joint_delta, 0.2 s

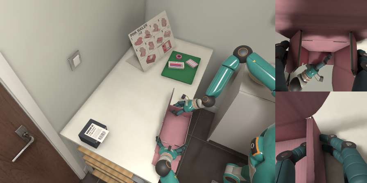R joints 116 59 -118 116 -156 50 31, 591 -140 831, 71 13 -69, 5 -99 -13, 4, tips 0 -16 143, 12 3 144, -12 7 143. L joints 59 53 -38 93 -74 56 33, 525 73 829, 6 -82 -57, 100 8 0, 126, tips 0 82 142, 12 -73 146, -12 -76 145. Torso joints 420. Base. Camera 487 572 1880, 28 -55 -78, -89 -45 0

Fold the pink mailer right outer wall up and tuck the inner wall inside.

R502496499496506499496496t500520491i500480489m500487494 L506494499487506511486498t500492503i500506502m500505502
